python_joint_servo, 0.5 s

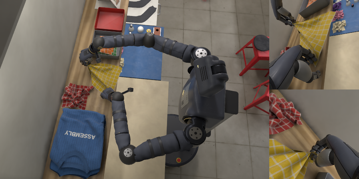R joints 79 21 -64 52 63 -66 5, 752 -169 472, -2 -4 -100, 93 36 -3, 0, tips 17 46 122, 22 59 126, 4 56 124, -13 52 122, -28 55 109. L joints 87 30 -94 100 66 -57 29, 555 27 427, 3 12 -99, -69 72 6, 30, tips 15 -24 124, 21 -69 125, 4 -69 125, -13 -70 122, -27 -72 109. Torso joints 931. Base. Camera 326 510 1784, 6 -39 -92, -98 -19 1
right.servo_j([1.380, 0.373, -1.110, 0.900, 1.101, -1.144, 0.081])
right.gripper.move(0.000)
right.move_thumb(0.017, 0.046, 0.122)
right.move_index(0.022, 0.059, 0.126)
right.move_middle(0.004, 0.056, 0.124)
right.move_ring(-0.013, 0.052, 0.122)
right.move_little(-0.028, 0.055, 0.109)
left.servo_j([1.526, 0.527, -1.643, 1.751, 1.146, -1.003, 0.512])
left.gripper.move(0.030)
left.move_thumb(0.015, -0.024, 0.124)
left.move_index(0.021, -0.069, 0.125)
left.move_middle(0.004, -0.069, 0.125)
left.move_ring(-0.013, -0.070, 0.122)
left.move_little(-0.027, -0.072, 0.109)
torso.move(0.931)
base.move(0.000, 0.000, 0.000)

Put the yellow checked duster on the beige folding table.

right.servo_j([1.363, 0.352, -1.113, 0.854, 1.098, -1.126, 0.058])
right.move_thumb(0.018, 0.058, 0.116)
right.move_index(0.020, 0.047, 0.121)
right.move_middle(0.004, 0.052, 0.122)
left.servo_j([1.523, 0.525, -1.645, 1.743, 1.149, -1.002, 0.506])
left.gripper.move(0.031)
left.move_index(0.021, -0.071, 0.126)
